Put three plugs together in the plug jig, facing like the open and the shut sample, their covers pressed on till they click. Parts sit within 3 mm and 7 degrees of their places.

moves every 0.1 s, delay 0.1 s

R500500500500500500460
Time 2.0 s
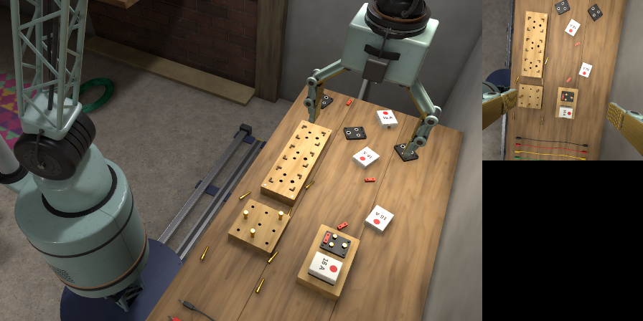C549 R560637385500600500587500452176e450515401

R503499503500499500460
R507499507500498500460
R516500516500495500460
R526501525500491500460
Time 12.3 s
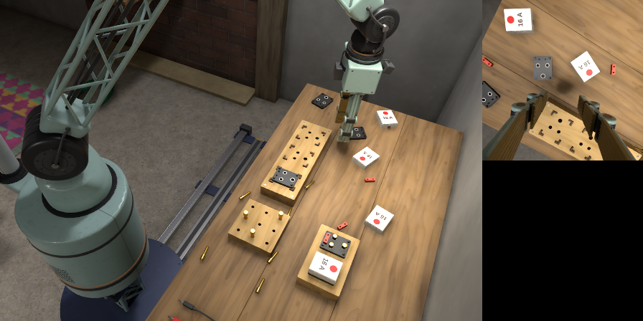C549 R579700458498600499494499400068e492541435

R529517525502493498500
R521518518502495498500
R512515510
R505511504501499497500
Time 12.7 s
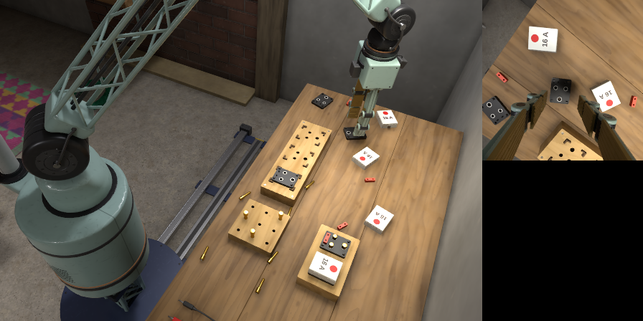C549 R592706470498600499505499400068e503551442

R501506500
hold
hold
R500507500
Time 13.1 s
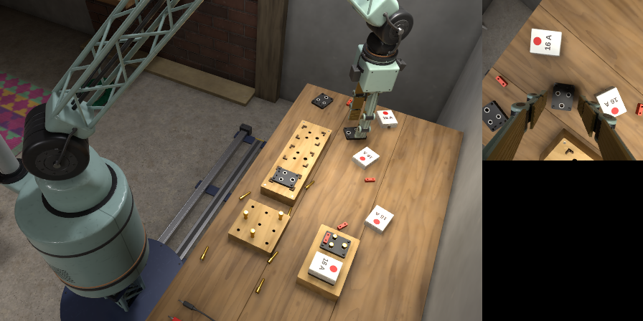C549 R593709471500600500506500400068e504552443

R500515500
R500517500
R500512500
R500506500
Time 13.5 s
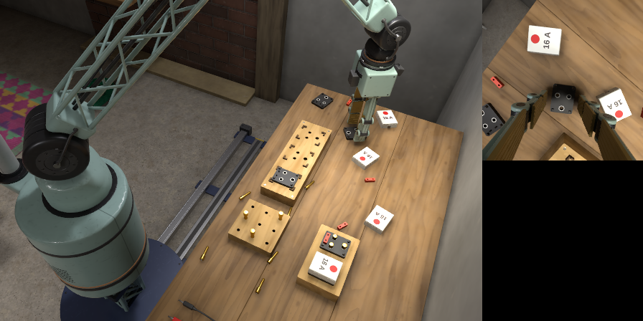C549 R593714471500600500506500400069e506555444

R500503500
hold
R500500500501500500471
hold
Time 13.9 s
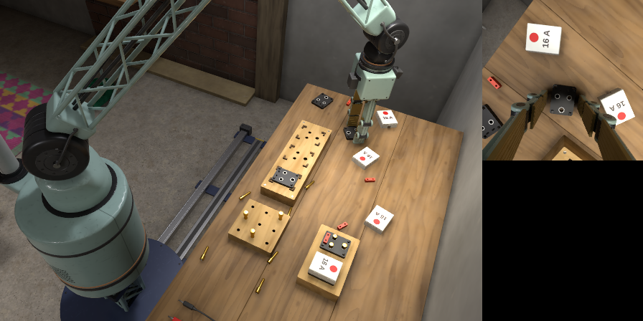C549 R593716471500600500506500400069e506555444

hold
hold
hold
hold
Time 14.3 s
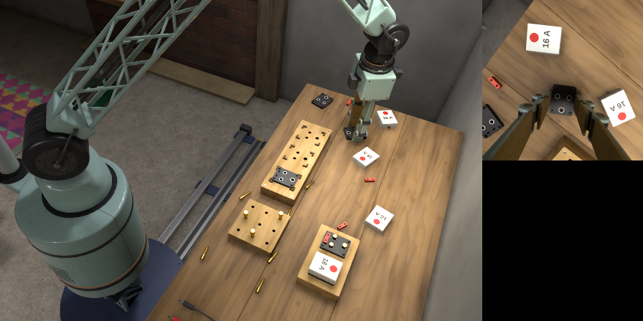C549 R593715471500600501506501400049e506555443

hold
hold
R500493500500499500500
R499486499499497500500
R494476495499490500500
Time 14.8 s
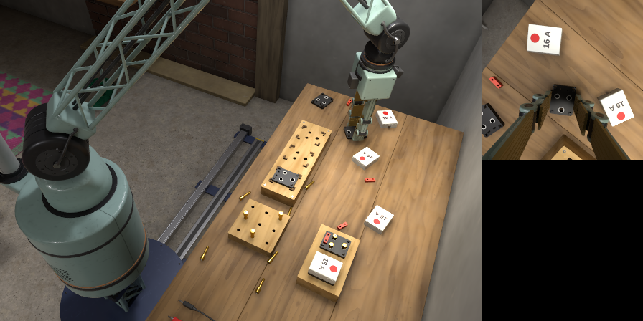C549 R593713470501600501508501400049e505554443

R488471492500482500500
R481469488500473500500
R477475485500467501500
R476482484499464502500
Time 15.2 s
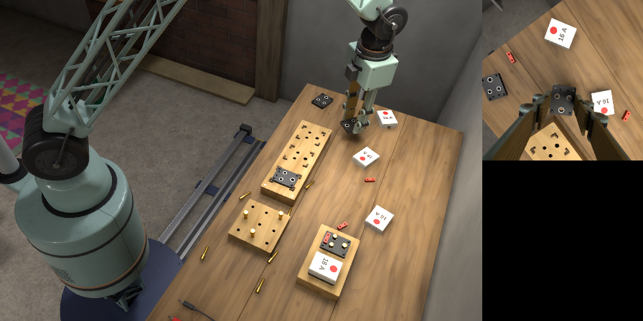C549 R586701466502600501545500410049e495544439

R475487484499462502500
R475490484499462501500
R474492483499462501500
R474494483499462501500
